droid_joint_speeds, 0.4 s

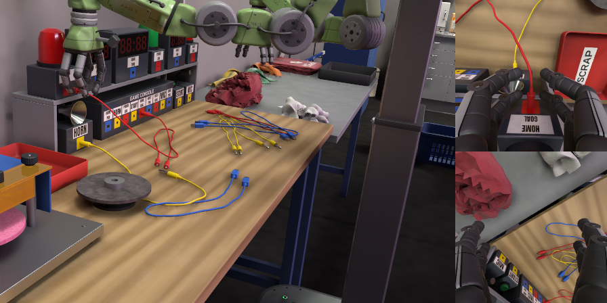R joints 29 -16 92 42 109 161 -70, 441 -399 189, 0 0 -100, -87 50 0, 126, tips 18 -74 147, 18 74 147, -18 74 147, -18 -74 147. L joints 24 29 50 32 125 141 12, 592 420 179, 1 0 -100, -2 100 0, 24, tips 19 20 146, 18 -20 147, -18 -21 147, -18 21 147. Torso joints 757. Base. Camera -148 1423 461, 32 -89 -32, -93 -37 9

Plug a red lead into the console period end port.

[0.00, -0.01, 0.00, 0.00, 0.00, 0.00, 0.00, 0.00, 0.000, 0.000, 0.000, 0.000, 0.000, 0.000, 0.000, 0.000, 0.000, 0.000, 0.000, 0.000, 0.00, -0.01, 0.03, -0.01, -0.02, 0.02, -0.02, 0.81, 0.000, 0.000, 0.000, 0.000, 0.000, 0.000, 0.000, 0.000, 0.000, 0.000, -0.002, 0.001, 0.000, 0.000, 0.000, 0.000]
